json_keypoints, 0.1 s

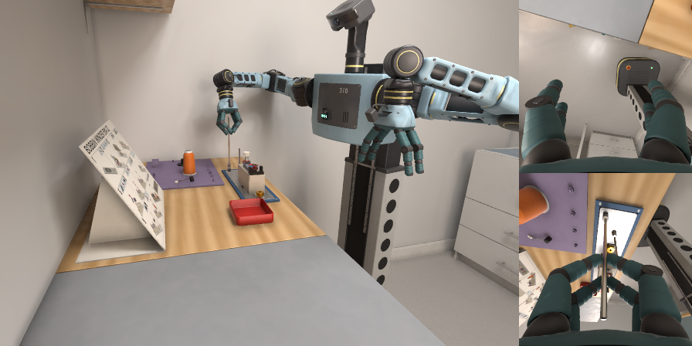R 345 -368 186, 3 35 -94, -100 7 -1, 4, tips 19 -11 129, 19 9 128, -19 8 128, -19 -7 128. L 286 359 219, 0 0 -100, 0 -100 0, 112, tips 19 66 131, 19 -66 131, -19 -66 131, -19 66 131. Base. Camera 920 826 406, -49 -82 -29, -86 51 2
{"right": {"points": [341.1, -409.6, 298.0, 356.9, -368.7, 185.7, 333.4, -367.1, 185.5], "thumb": [18.5, -11.0, 128.7], "index": [18.6, 8.7, 127.7], "middle": [-18.6, 7.6, 127.6], "ring": [-18.6, -6.7, 127.8]}, "left": {"points": [286.1, 359.2, 339.4, 285.8, 293.5, 219.4, 285.7, 425.2, 219.5], "thumb": [18.6, 66.1, 131.0], "index": [18.6, -66.1, 131.0], "middle": [-18.6, -66.1, 131.0], "ring": [-18.6, 66.1, 131.0]}, "base": [0.0, 0.0, 0.000]}

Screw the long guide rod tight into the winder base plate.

{"right": {"points": [342.2, -376.8, 301.0, 353.5, -362.3, 181.6, 327.4, -369.5, 181.3], "thumb": [18.5, -16.0, 131.7], "index": [18.6, 16.7, 131.7], "middle": [-18.6, 15.6, 131.6], "ring": [-18.6, -15.7, 131.8]}, "left": {"points": [285.9, 359.4, 339.5, 285.6, 293.6, 219.4, 285.5, 425.3, 219.5]}, "base": [-0.1, -0.1, 0.000]}
